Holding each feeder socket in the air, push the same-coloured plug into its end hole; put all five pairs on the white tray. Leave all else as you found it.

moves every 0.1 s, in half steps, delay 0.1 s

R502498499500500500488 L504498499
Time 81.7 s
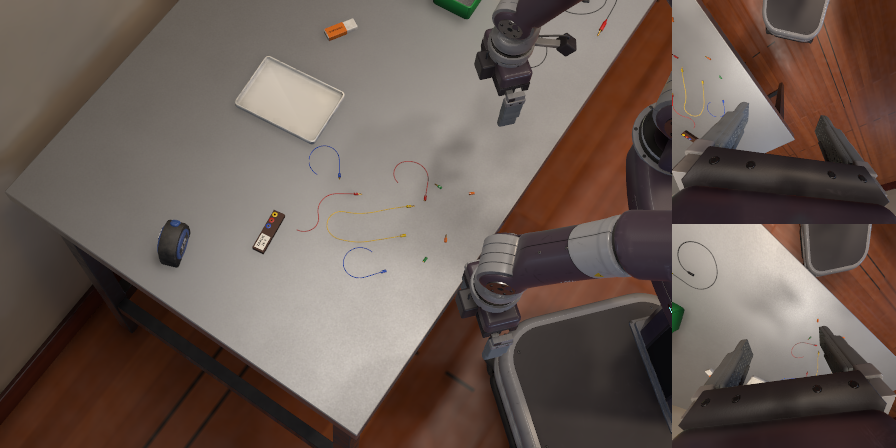C567 R563853457500600499524499403094e597737439 L550845359500600500524500403094e600741345

R500506492 L503508503500492500500
R496520480500500500462 L504522513498478501500
R492538465499502498500 L504536522496458501500
R486556450499502496471 L504544528494440500500
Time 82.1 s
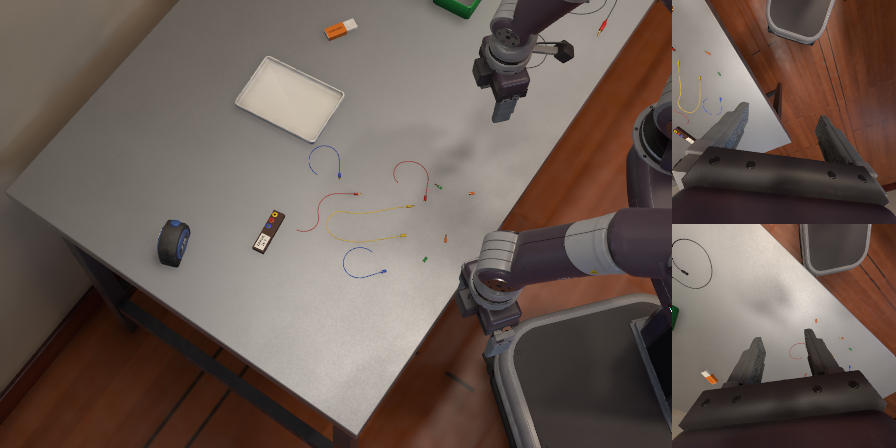C567 R562858453501600499523499403056e593739439 L551850362500600499540499408094e598743348

R480570439499502496500 L505548532494426502500
R479576433500504500496 L505548532493422504500
R481576435501506504500 L506548529493420506500
R483576440500508506500 L506548529494422508500
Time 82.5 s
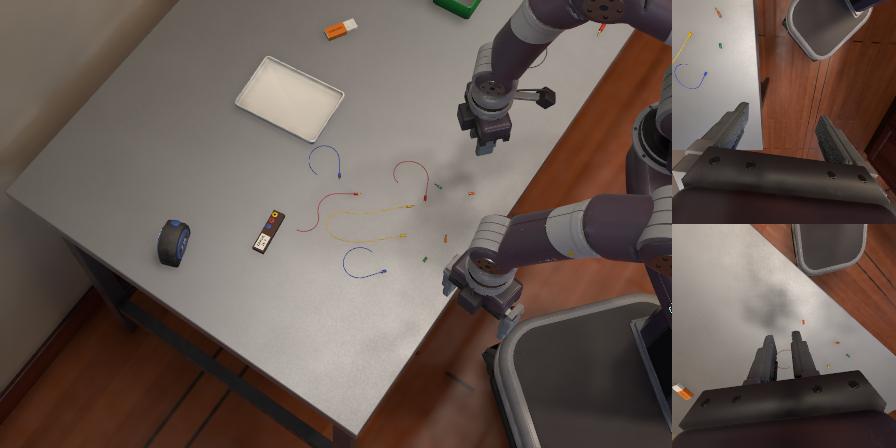C567 R558872442503600500521499402024e582747437 L551859368501600494578495438094e594749353

R488572451500506506500 L507548531496430509500
R493564467500504506500 L505546532498440509500
R495548483499502504500 L505540526500458506500
R500534492 L506532521501480504500
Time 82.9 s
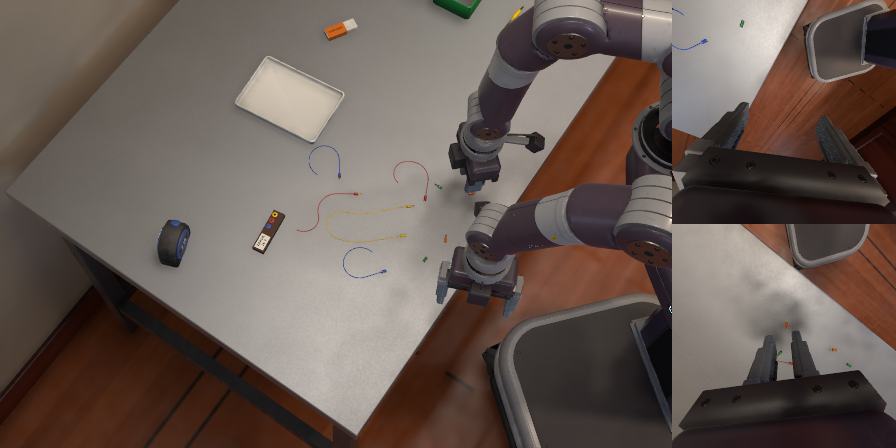C567 R556887433501600500517500401024e572760431 L552870375499600491598499482094e591757360

R503520495 L504520513
R503508497
hold
hold
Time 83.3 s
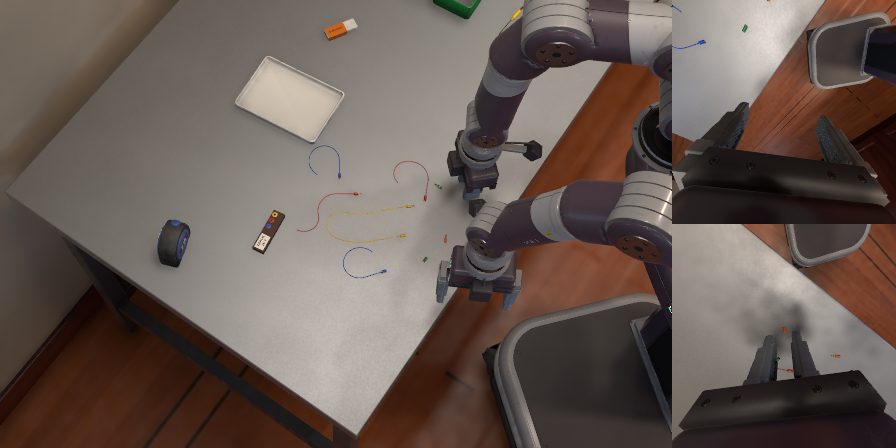C567 R556891433500600500517500401024e570764431 L552874377499600491599500486094e590761363

hold
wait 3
R503496497 L504496499
hold
hold
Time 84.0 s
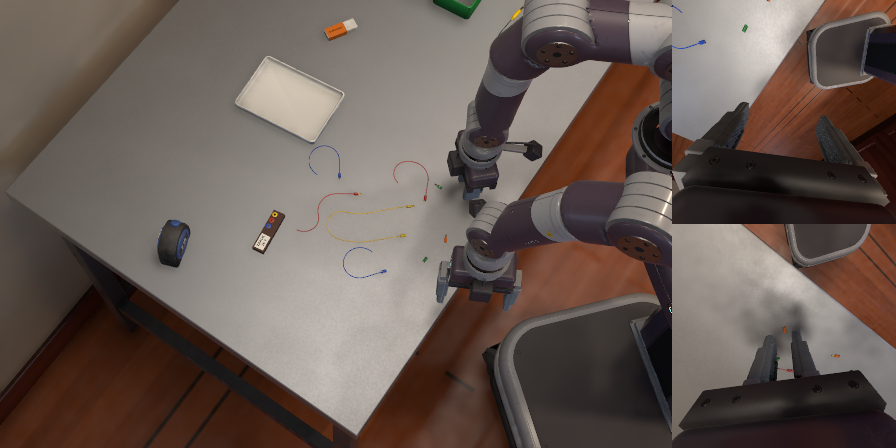C567 R556890433500600500517500401024e570764431 L552873377499600491599500486094e590760362

hold
R497506497500502500493
R495516495
R496518495
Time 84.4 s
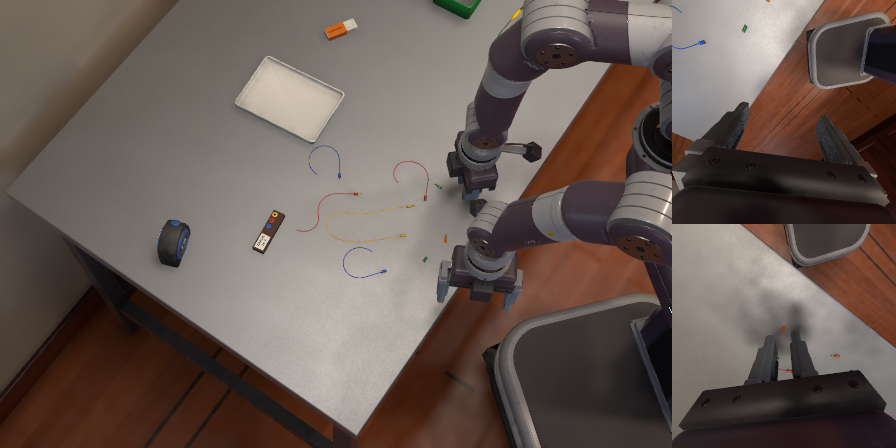C567 R555892432500600500516500401017e569766431 L552873377499600491599500486094e590760362

R499514496
R501510498
R501506498
R501504498
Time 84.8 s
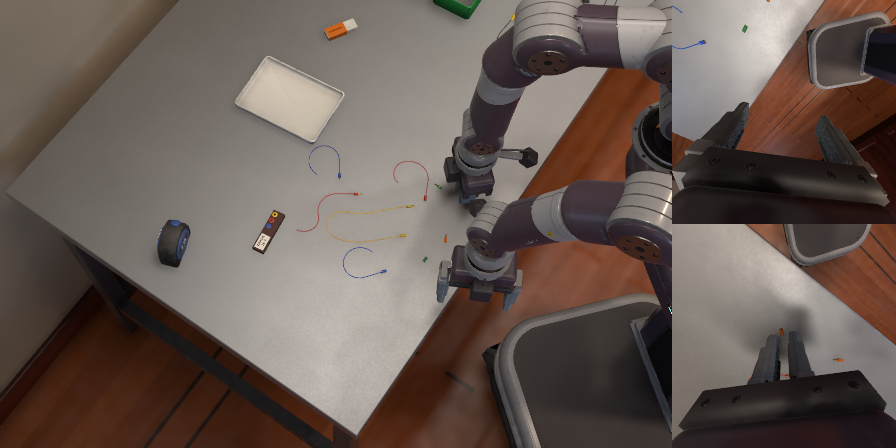C567 R555895432500600500516500401017e567768431 L552873377499600491599500486094e590760362

R502504499
R502504499
R502504499
hold
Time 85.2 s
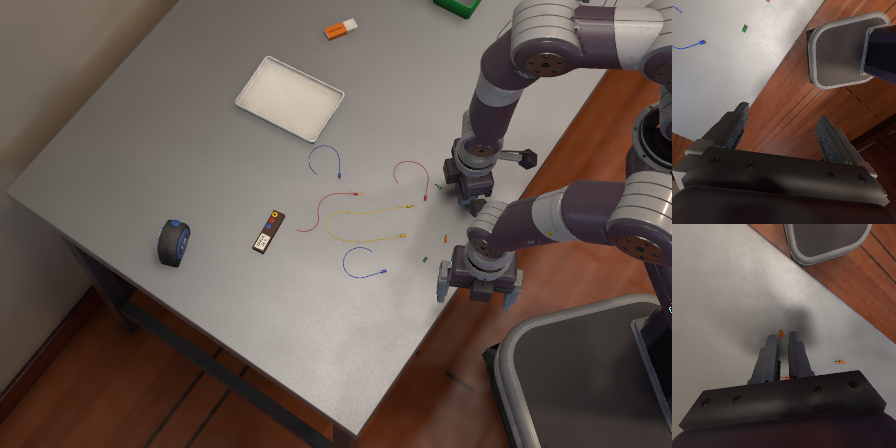C567 R555896432500600500516500401017e567769431 L552873377499600491599500486094e590760362

hold
hold
R502500499
R502502499
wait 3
R502498499502500501500
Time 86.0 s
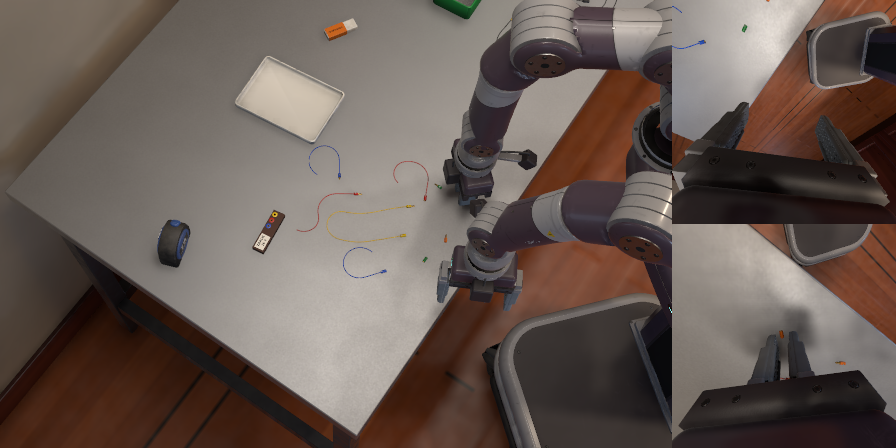C567 R555896432500600500516500401017e567770431 L552873377499600491599500486094e590760362

R502496499
hold
R500498500500500500483
hold
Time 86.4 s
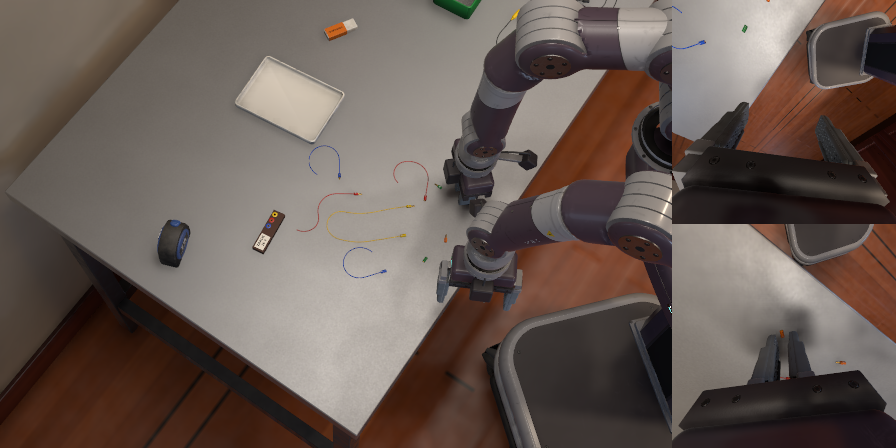C567 R555896432500600501516501401016e568770430 L552873377499600491599500486094e590760362

hold
hold
R501494498
R501476498
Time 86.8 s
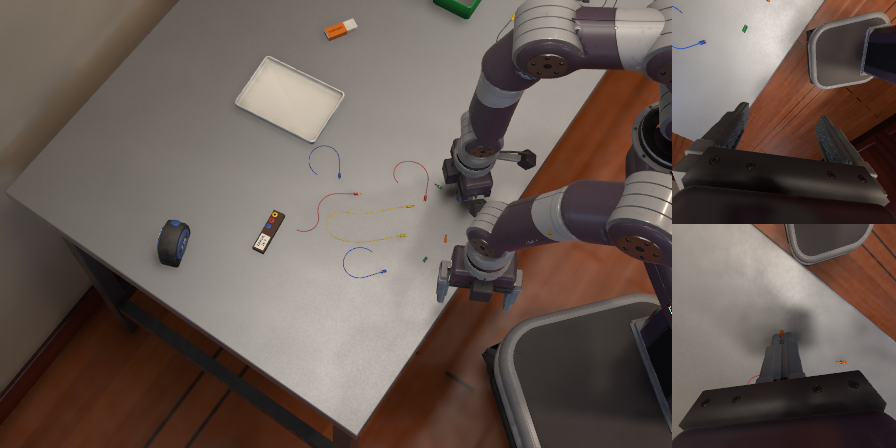C567 R554896432500600500516500401004e568770431 L552873377499600491599500486094e590760362

R496454499
R480430502493500498500
R464414504485502498500
R449412504471504502500
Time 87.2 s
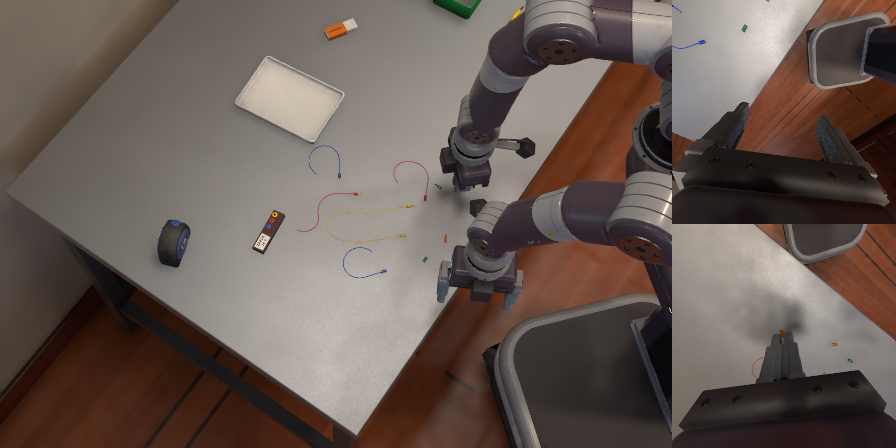C567 R550883432500600496515496401004e571758432 L552873377499600491599500486094e590760362

R443416504462504507500 L501500502500500500484
R440420502455504517500 L497504518
R438420503450504529500 L493508540500500500460
R435418504449504540500 L484516569500500500466
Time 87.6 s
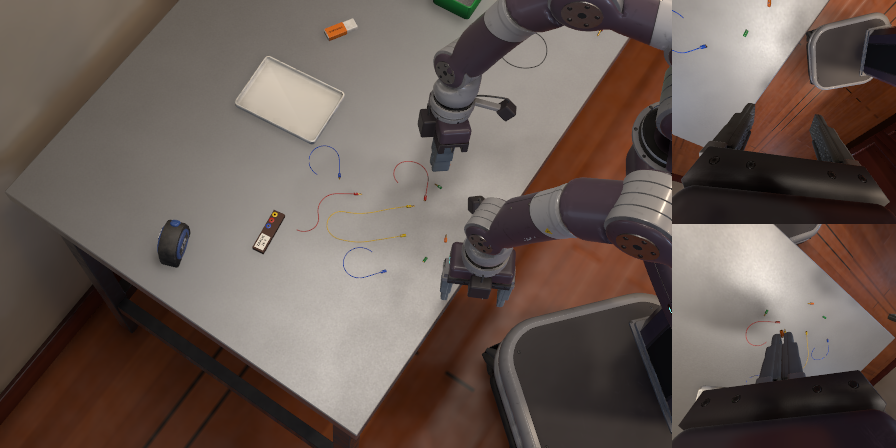C567 R539868433492595470514472405004e577754438 L551874380499600491599500486063e590761363

R435416504454502549500 L478522591499500498476
R441424504466502549500 L478528598
R451436504477502544500 L479534593500498500500
R465452500487500529500 L484542573
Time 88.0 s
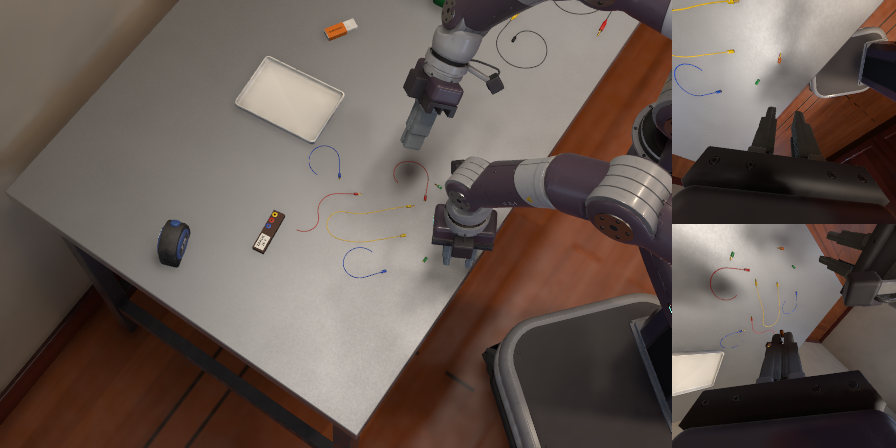C567 R524850434461573445527451417004e586753446 L546880401501599490599498487024e588777376

R477466500 L488546553503500503500
R487482499 L494542529504500505500
L498534509
L502518499
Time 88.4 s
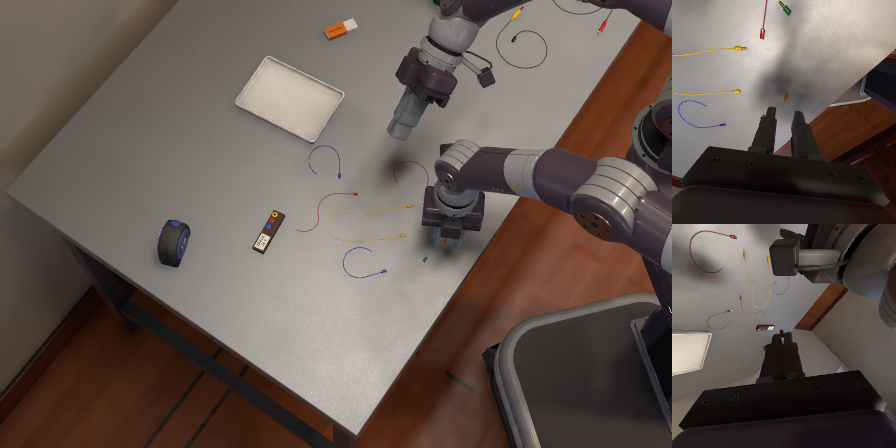C567 R521846435457570443530451418004e586753446 L545888408500600490599499487024e587787380

hold
hold
hold
hold
L502506499502500499493
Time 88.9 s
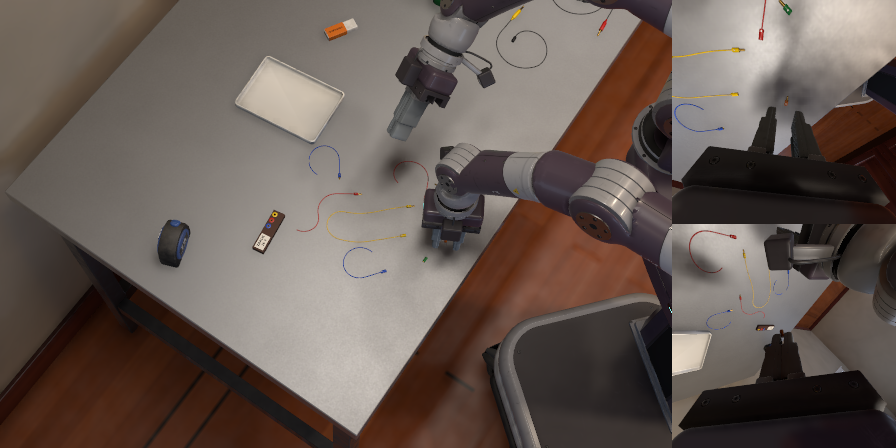C567 R521846435457570443530451418004e586753446 L544890409499600491599500487024e587789380

L502514501
L504516499500502500500
L504514499
R504496499 L502512499
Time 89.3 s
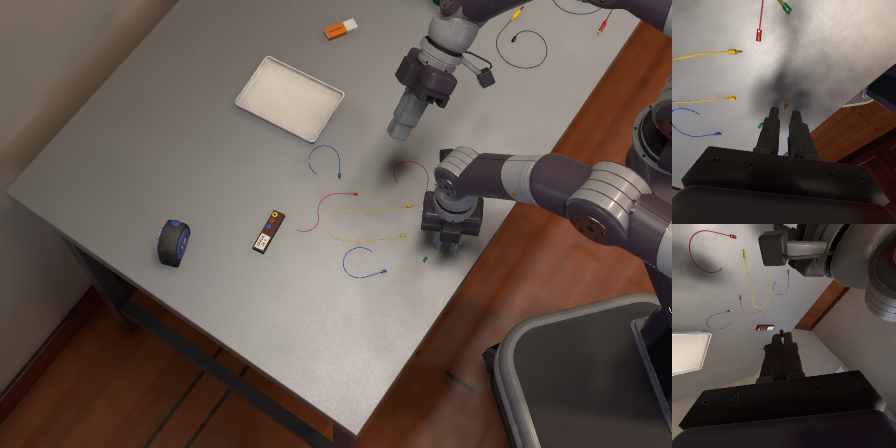C567 R521846434457570443530451418004e586753446 L545893409499600491599499486017e587791380

L502506499
L502504499
L502504499
L502504499
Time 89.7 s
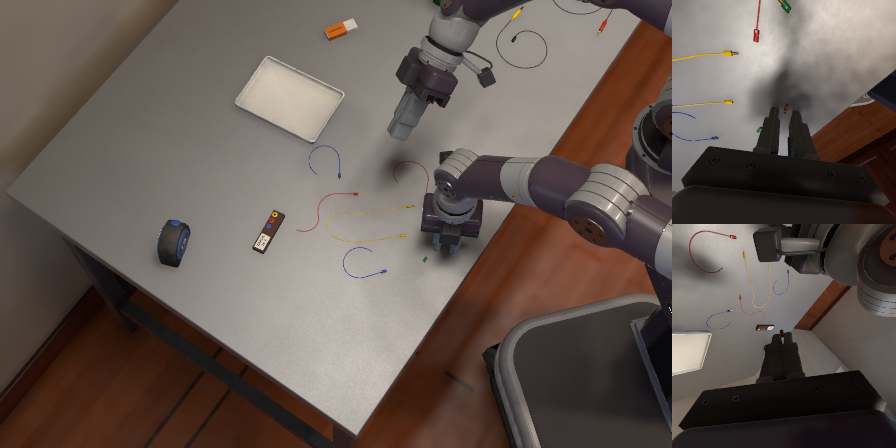C567 R521846435457570443530451418004e586753446 L545895409499600491599500486017e587793381

L503504497
hold
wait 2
L503500497
L503498497500500500500
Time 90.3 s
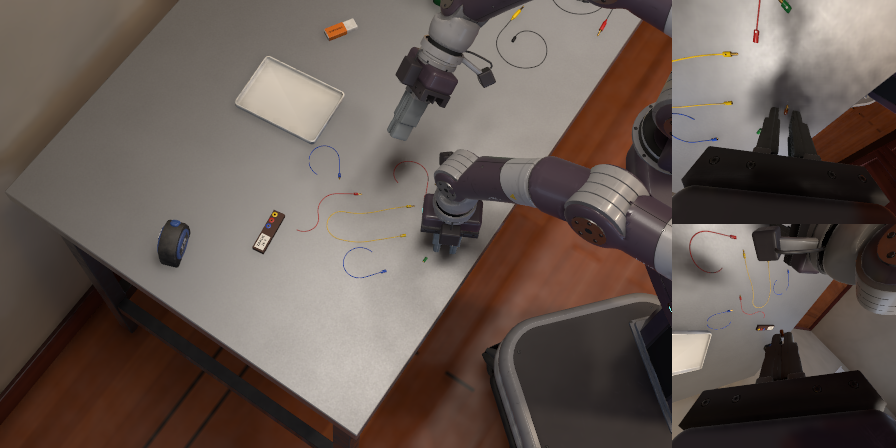C567 R521846435457570443530451418004e586753446 L545895409499600492599500486017e587793381

hold
L503498497500500500483
L503498497
hold
hold
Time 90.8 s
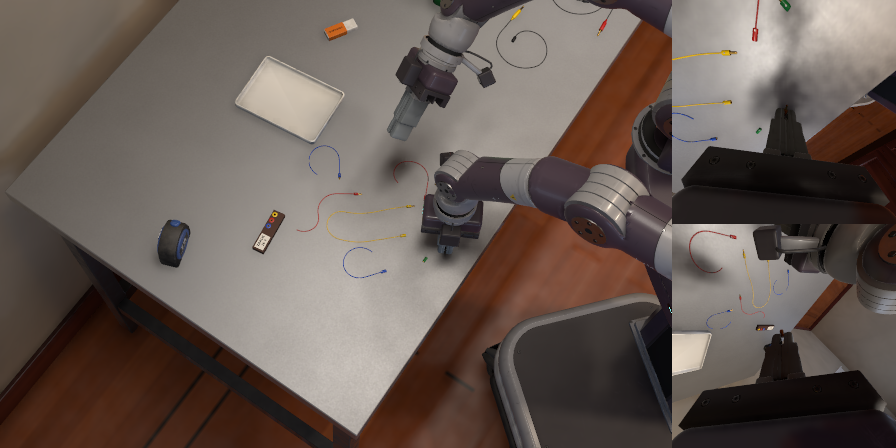C567 R521846435457570443530451418004e586753446 L545895409499600492599500486003e587793380

R502500499 L502496499
R500508506 L502480501504496499500
R496518514502500499500 L501460504509490495500
R493532521505498496500 L498450515521472488500
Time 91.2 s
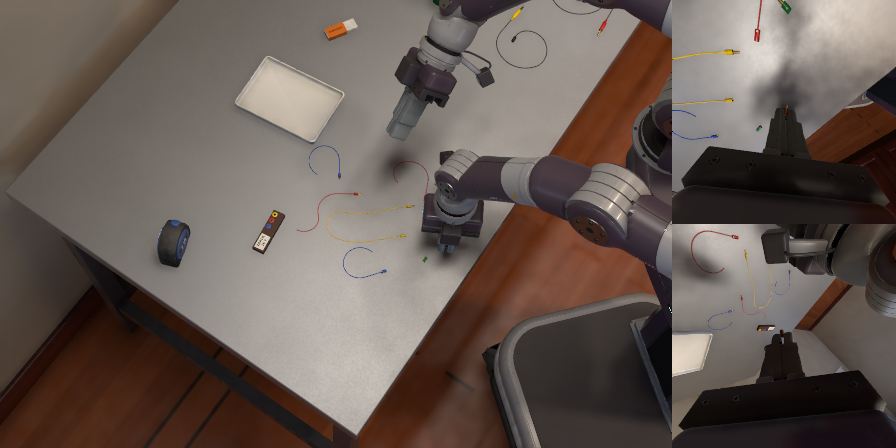C567 R521848436458570443530451418004e585754447 L545893409500600494599500488003e587792380

R492548523507496494500 L496452528536454479500
R498556513504492493500 L493458535546442472500
R506556500502490491500 L494464537552440471500
R516552489501490489500 L494470537554440470500
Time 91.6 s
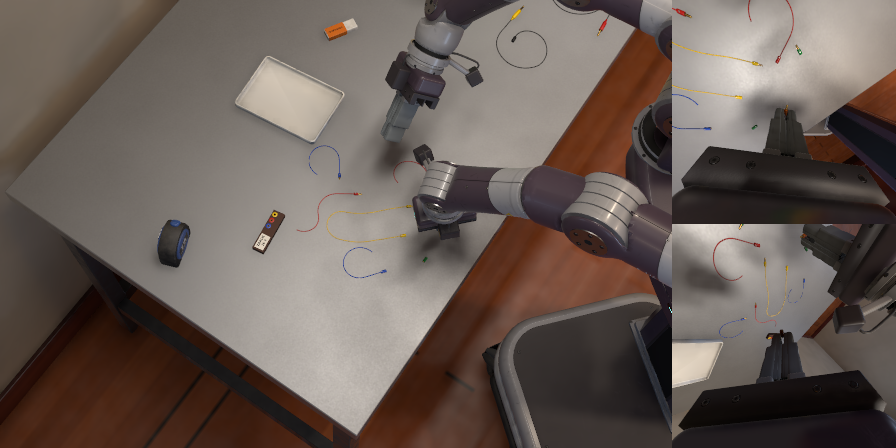C567 R519858439464574443531452418004e580760451 L543884415512597522597483520003e583786374

R518544482500492492500 L493474535552442471500
R518534482501496496500 L494474537552442473500
R513524488501498498500 L494476537552442473500
R509512493 L492478538551444473500
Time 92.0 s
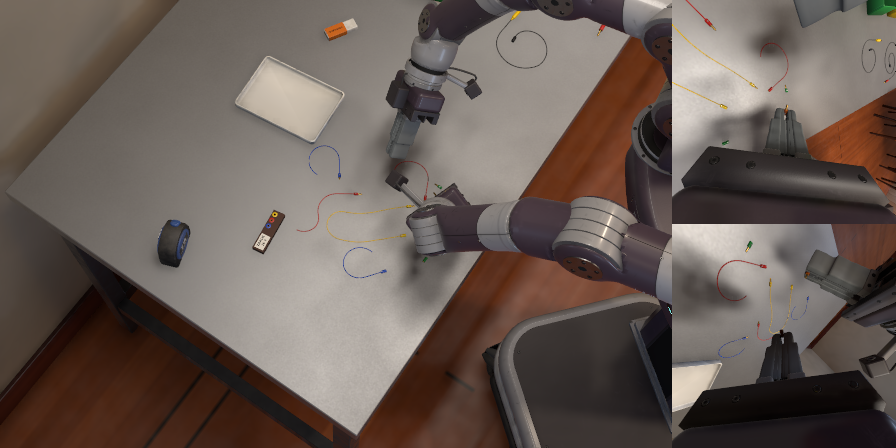C567 R522868436471576441533450420004e575768452 L542878424512575565572448547003e579786365

R503502497500500500500 L488478539549446476500
L486480537545450481500
L483482536539452485500
L483486534532458489500
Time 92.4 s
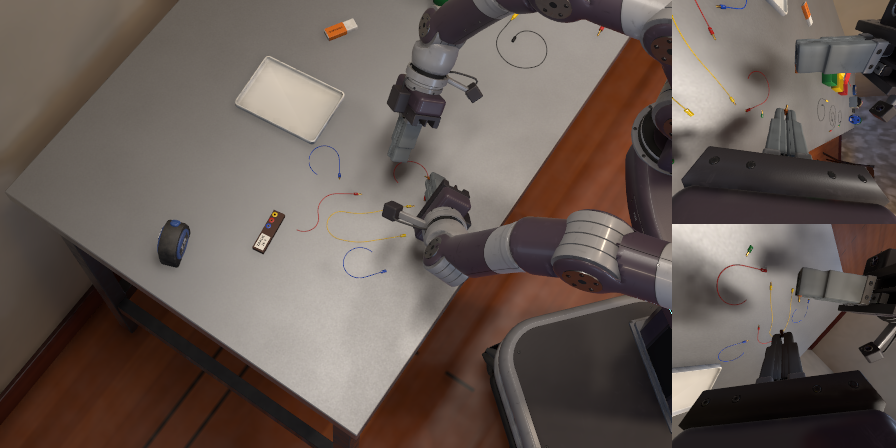C567 R523869436471576441533450420004e575768452 L538874433494550586544424547003e580790364

L481490528525466493500
L482494524516480498500
L484498517506492500500
L490498509
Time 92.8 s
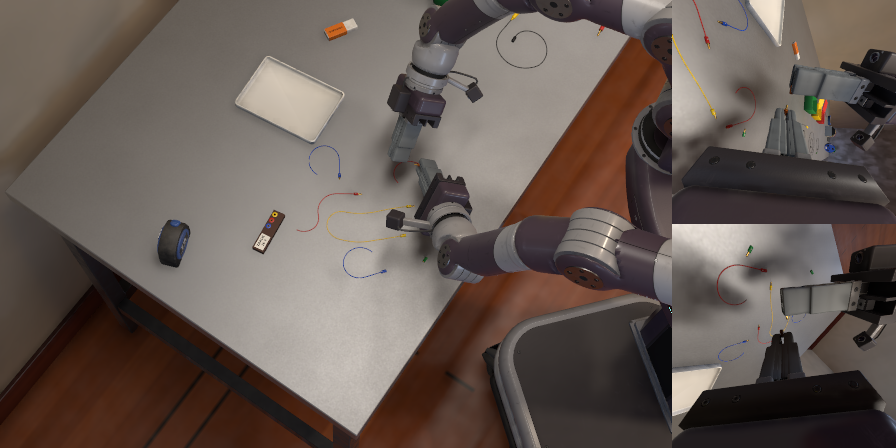C567 R523869436471576441533450420004e575768452 L535873438481540590534417544003e582794366

L499498502500498500500
hold
L504498499
hold
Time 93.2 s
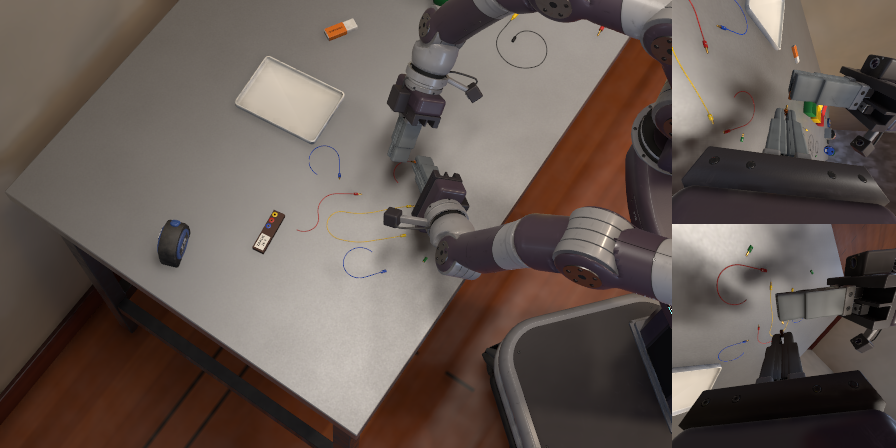C567 R523869436471576441533450420004e575768452 L534873439480540590534417544003e582795366

hold
L501496502
L498496507
L497496505500498500500
hold
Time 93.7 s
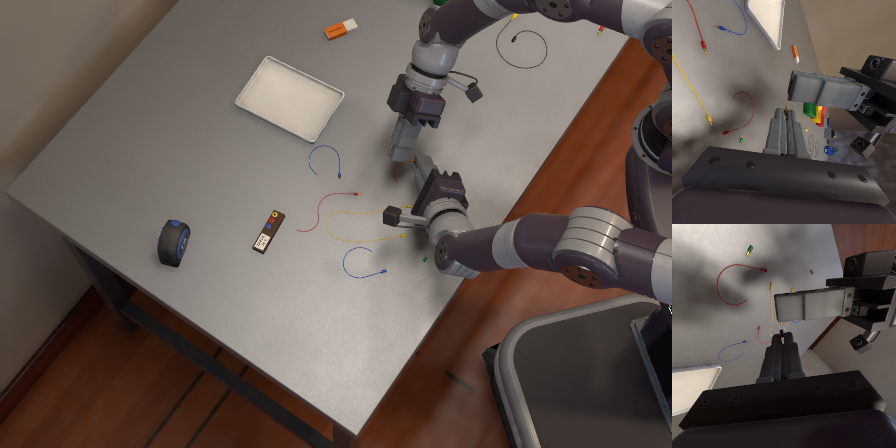C567 R523869436471576441533450420004e575768452 L533873439481540590534417544003e582795367

hold
L501496498
hold
hold
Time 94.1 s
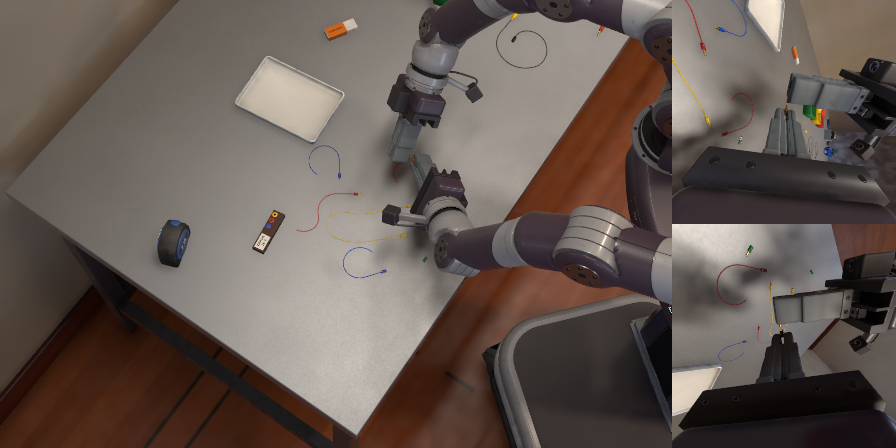C567 R523869436471576441533450420004e575768452 L533872440480540589533417545003e582795367

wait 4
L498496499
L496494499
L493492498501500502500
L491492498
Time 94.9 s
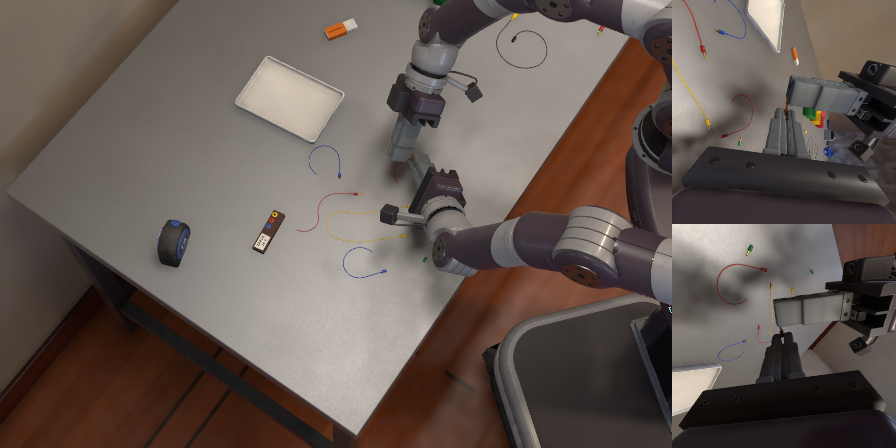C567 R522869436471575441533450420004e575768452 L532872440480540589534417545003e582795367

L491490498
L491490498
L489490499501498504500
L487488498
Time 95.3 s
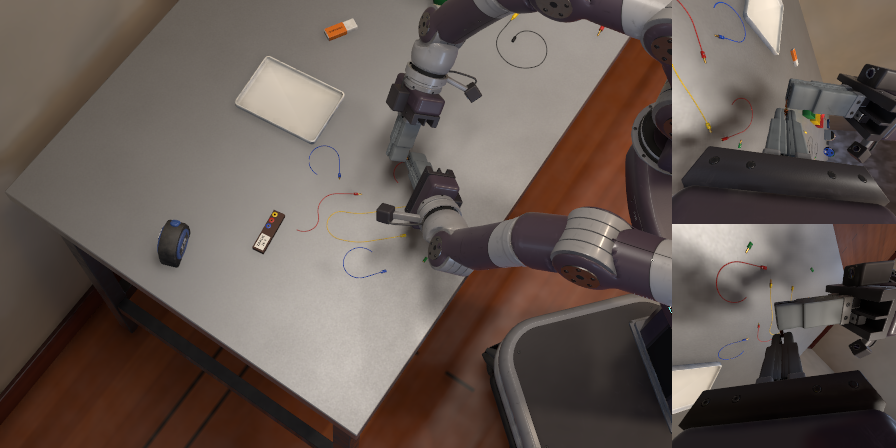C567 R522868436470575441533450420004e575768452 L531871440480540590534417544003e581795366

L485488498503498503500
L487488499
hold
L493490498
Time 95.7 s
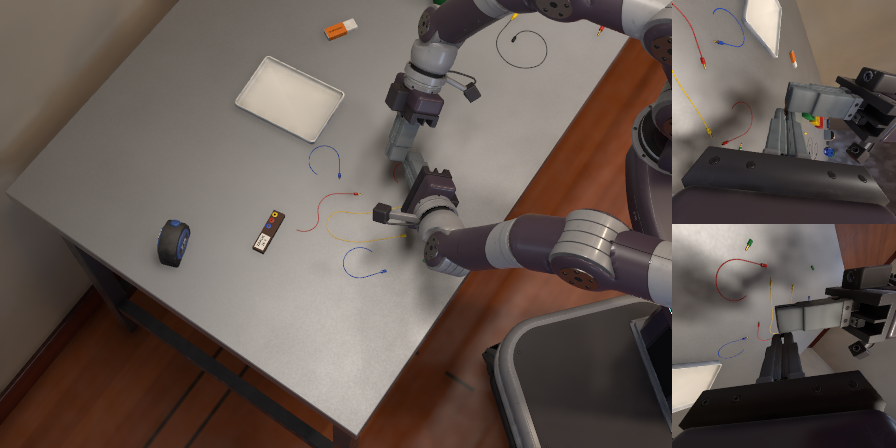C567 R521868436470575441533450420004e575768451 L529871440480539590535417544003e581796366

L499494498
L501496498500498500500
L504498499
L506500498499498498500
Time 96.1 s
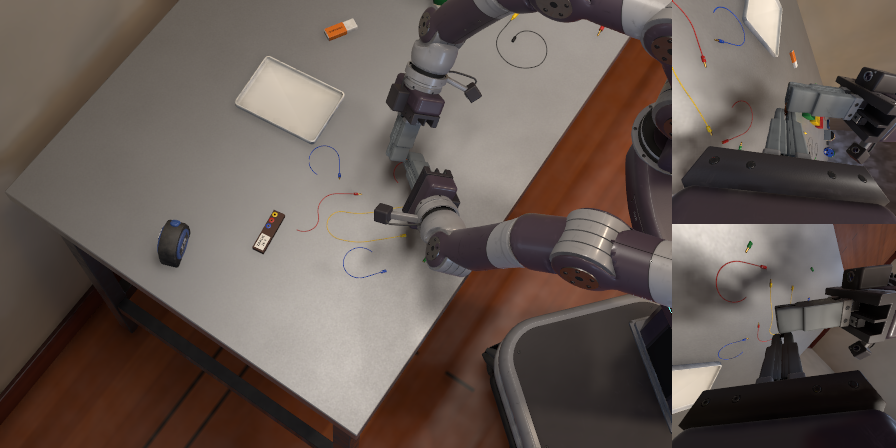C567 R522868436470575441533450420004e575768452 L530871439480540590534417544003e581795366

L510502497
hold
L506500500
hold
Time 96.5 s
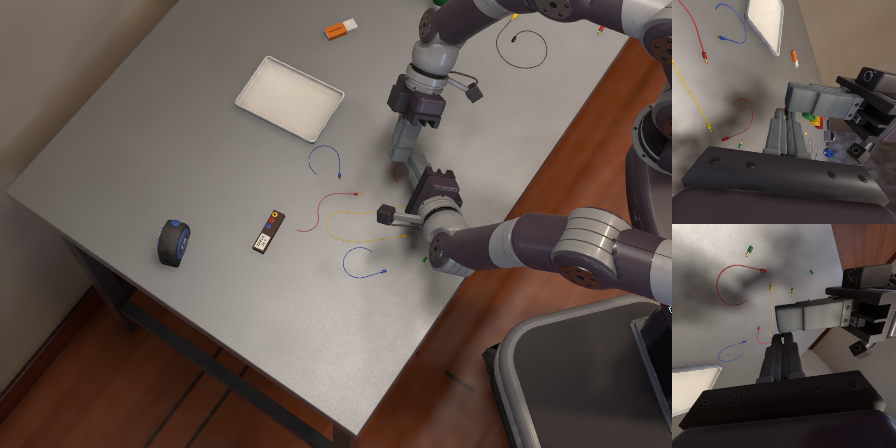C567 R523869436471576441533450420004e575768452 L531871439479540589533417545003e581795366

L506500498
hold
L504500499499502498510
hold
hold
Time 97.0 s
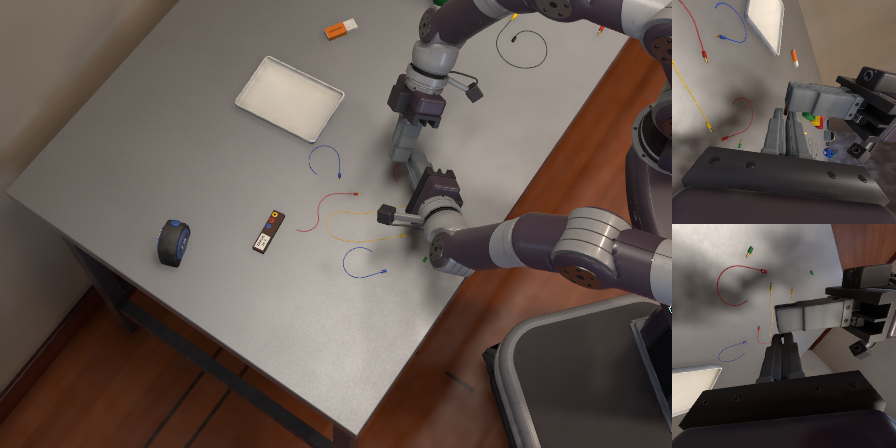C567 R523869436471576441533450420004e575768452 L531872439480540589533417545014e581795366

hold
L508494491499502504500
L519492478498506507500
L525490470491516521503
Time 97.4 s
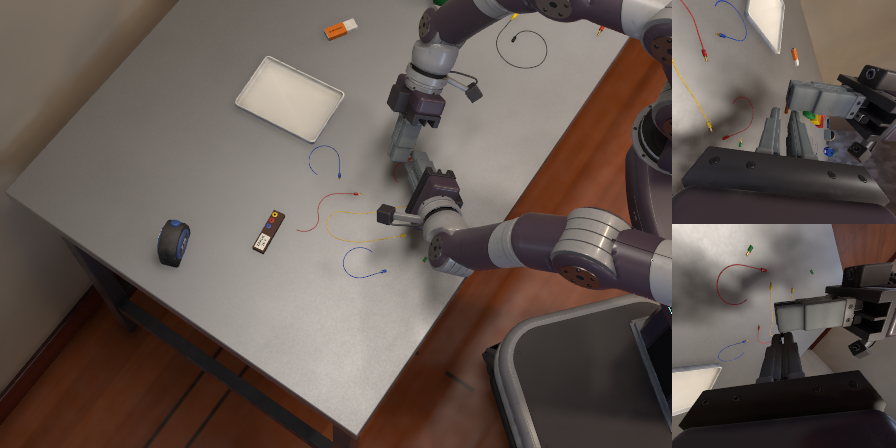C567 R523869436471576441533450420004e575768452 L531872439481540589534417545013e581794366

L523490471485534542500
R496490501 L521494471479548556500
R483476507502498501500 L520496474478554562500
R467474524512490505500 L516498475481556564500
